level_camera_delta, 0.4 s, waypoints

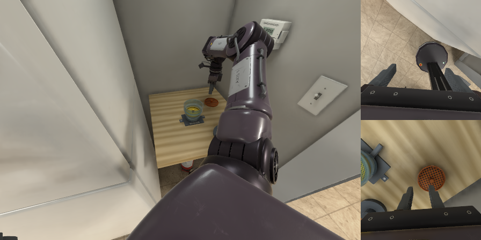R 199 411 685, 0 100 -1, 38 1 93, 34. L -304 261 -47, 0 100 0, 72 0 70, 110. Base. Head -54 45. Camera 529, 0 70 71, 100 0 0

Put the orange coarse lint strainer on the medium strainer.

R528558530501504500500 L500500500 E500500
